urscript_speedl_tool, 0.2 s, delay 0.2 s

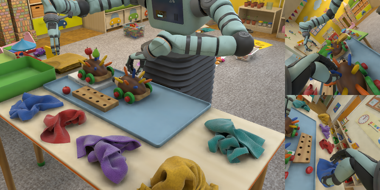R -369 406 1167, 1 100 1, 12 1 -99, 49, tips 13 9 105, 20 70 105, 5 70 105. L -38 485 1106, -20 97 14, 88 23 -41, 9, tips 13 -29 105, 20 -50 105, 6 -50 106. Base. Camera 609, 0 47 88, 100 1 0

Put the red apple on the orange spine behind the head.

speedl(in_tool([0.020, 0.055, 0.206, 0.03, -0.02, -0.33]), a=5) # right
rq_move(96) # right
set_thumb([0.000, 0.000, 0.000]) # right
set_index([0.000, 0.000, 0.000]) # right
set_middle([0.000, 0.000, 0.000]) # right
speedl(in_tool([-0.117, -0.002, -0.140, -0.21, -0.16, -0.69]), a=5) # left
rq_move(180) # left
set_thumb([0.000, 0.008, 0.000]) # left
set_index([0.000, -0.005, 0.005]) # left
set_middle([0.000, 0.000, 0.000]) # left
set_base([0.000, 0.000, 0.00])
